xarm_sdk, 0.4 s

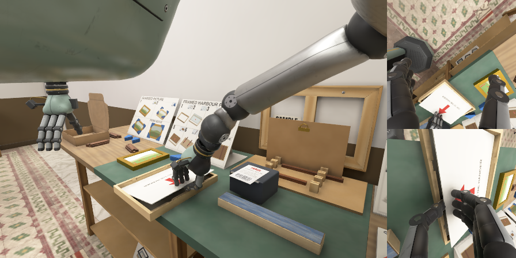R 502 -9 52, 28 46 -84, 43 73 54, 9, tips 0 -18 147, 23 8 146, 0 8 146, -23 9 146. L 459 383 191, 1 2 -100, 97 26 1, 126, tips 0 84 140, 23 -82 142, 0 -83 142, -23 -82 142. Base. Camera -51 -180 368, 94 23 -24, 24 -97 -2
right.set_servo_cartesian([501.9, -8.9, 51.7, 147.4, 0.2, 149.5])
right.set_gripper_position(57)
right.move_thumb(0.0, -17.8, 147.0)
right.move_index(23.0, 8.3, 145.6)
right.move_middle(0.0, 8.4, 145.8)
right.move_ring(-23.0, 8.6, 146.1)
left.set_servo_cartesian([458.5, 383.3, 190.8, 179.2, -0.8, 104.8])
left.set_gripper_position(850)
left.move_thumb(0.0, 84.1, 140.3)
left.move_index(23.0, -82.4, 142.1)
left.move_middle(0.0, -82.5, 142.1)
left.move_ring(-23.0, -82.4, 141.8)
base.move(0.0, 0.0, 0.0)

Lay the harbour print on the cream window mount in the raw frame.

right.set_servo_cartesian([502.1, -7.8, 49.4, 160.6, 0.3, 149.6])
right.set_gripper_position(183)
right.move_thumb(0.0, -21.7, 143.6)
right.move_index(23.0, 23.6, 146.1)
right.move_middle(0.0, 21.9, 145.8)
right.move_ring(-23.0, 22.1, 146.1)
left.set_servo_cartesian([458.6, 383.7, 190.6, 179.2, -0.7, 104.8])
left.move_thumb(0.0, 83.4, 140.2)
left.move_index(23.0, -81.6, 142.3)
left.move_ring(-23.0, -82.5, 141.7)
